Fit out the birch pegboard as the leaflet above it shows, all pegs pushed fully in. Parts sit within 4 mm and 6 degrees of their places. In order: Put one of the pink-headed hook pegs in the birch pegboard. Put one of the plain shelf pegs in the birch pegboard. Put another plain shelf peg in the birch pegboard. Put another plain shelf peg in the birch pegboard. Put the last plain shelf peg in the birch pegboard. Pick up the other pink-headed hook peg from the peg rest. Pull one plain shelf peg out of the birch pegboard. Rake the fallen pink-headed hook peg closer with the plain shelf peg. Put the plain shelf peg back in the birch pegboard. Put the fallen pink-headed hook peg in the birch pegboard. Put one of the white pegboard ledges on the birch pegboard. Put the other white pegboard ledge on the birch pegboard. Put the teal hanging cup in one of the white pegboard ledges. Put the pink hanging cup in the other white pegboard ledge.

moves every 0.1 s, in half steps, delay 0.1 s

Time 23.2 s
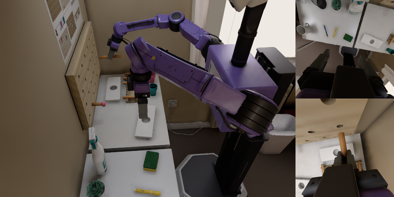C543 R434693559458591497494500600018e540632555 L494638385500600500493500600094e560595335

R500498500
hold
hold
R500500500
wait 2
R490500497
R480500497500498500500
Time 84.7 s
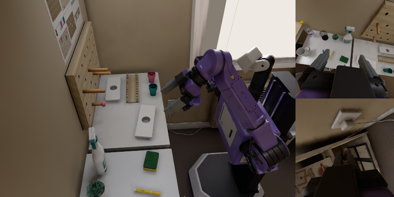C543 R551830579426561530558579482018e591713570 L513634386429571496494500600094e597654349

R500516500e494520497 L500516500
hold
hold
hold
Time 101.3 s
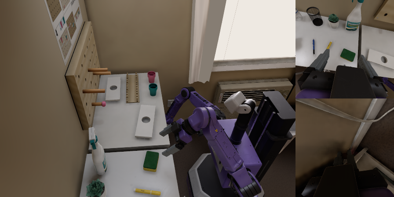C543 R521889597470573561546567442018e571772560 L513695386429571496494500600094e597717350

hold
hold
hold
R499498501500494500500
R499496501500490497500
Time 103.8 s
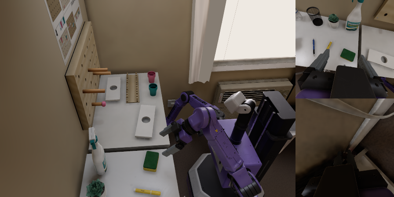C543 R517900598456571555552570452018e573783561 L513695386429571496494500600094e597717350

R496516501500498506500
R494516500501498507500
R494516500
R494516500500500506500
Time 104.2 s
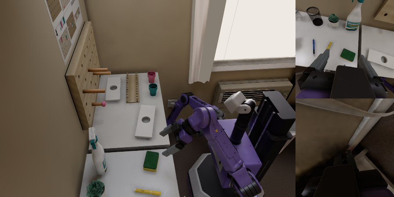C543 R516904598452569555550572453018e572788560 L513695386429571496494500600094e597717350

R496512501
hold
hold
hold
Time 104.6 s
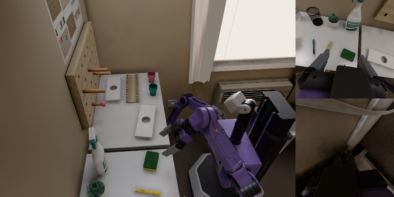C543 R516905598451568554549573452018e572789559 L513695386429571496494500600094e597717350

hold
hold
R501498501
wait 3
R500504500
R500508500
R500512500
R500512500
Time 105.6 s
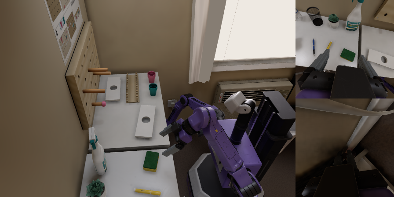C543 R516906598451568554549573452018e571790559 L513695386429571496494500600094e597717350

R500510500
hold
hold
hold
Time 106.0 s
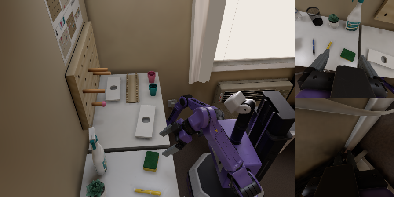C543 R516907598451568554549573452018e571792559 L513696386429571496494500600094e597717350

hold
R500502500
R500504500
hold
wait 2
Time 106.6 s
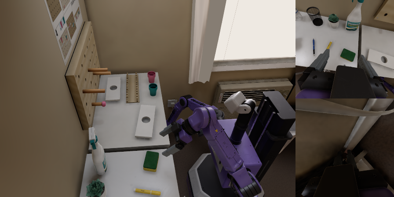C543 R516908599451568555549573452018e571792558 L513695386429571496494500600094e597717350

hold
hold
R504496499500500497500
R509492497500502492500
R511488497502502487500
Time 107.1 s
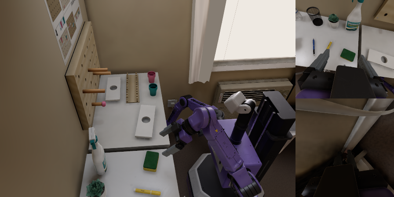C543 R516908598452568554549573452018e571792558 L513696386429571496494500600094e597717350

R511486497500504486500
R513486499500504486500
R516488499500504486500
R518488499499504484500
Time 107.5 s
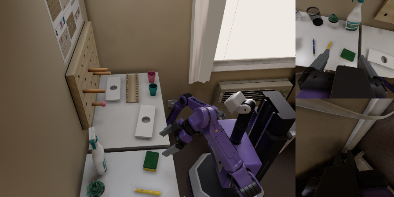C543 R518906598458572555554569451018e570788558 L513696386429571495494500600094e597717350

R520488497500506483500
R521490496500506483500
R523490495499506484500
R526492495499508487500
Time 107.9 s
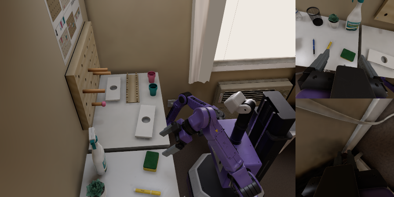C543 R521903597467575557558564450018e568783557 L513696386429571495494500600094e597717350

R526494495499508490500
R524496493500510492500
R524498493499510493500
R524498493499512496500
